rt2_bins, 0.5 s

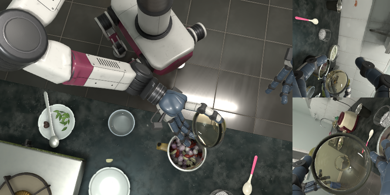R 602 -224 237, 91 38 -19, 2 -48 -87, 104, tips 0 -63 145, 23 78 145, 0 58 147, -23 77 145. L 671 12 275, 62 -70 -35, 28 -22 93, 52, tips 0 35 145, 23 -101 131, 0 -34 147, -23 -101 131. Camera 578 -401 947, -19 12 -98, 54 84 0

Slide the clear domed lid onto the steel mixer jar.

0 158 175 136 189 96 133 76 128 128 128 128 128 128 128 128 128 128 128 128 103 109 124 103 122 123 149 128 128 128 128 128 128 128 128 128 128 128 128
